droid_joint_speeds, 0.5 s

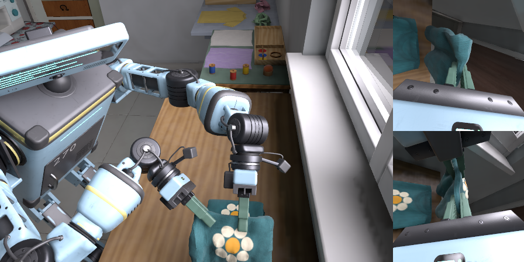R joints 113 25 -76 110 23 -100 32, 632 -110 215, 86 -17 -48, 23 -71 67, 9. L joints 128 -3 -84 36 -67 63 -128, 705 -95 218, 20 -64 -74, 22 -71 67, 10. Torso joints 323. Base. Camera 816 -469 798, -38 68 -63, 90 44 -6

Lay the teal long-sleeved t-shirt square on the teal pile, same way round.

[-0.07, 0.00, -0.13, 0.00, -0.17, 0.02, -0.01, 0.94, -0.15, 0.13, 0.02, 0.23, -0.03, -0.23, 0.00, 0.94, 0.000, 0.000, 0.000, 0.000]
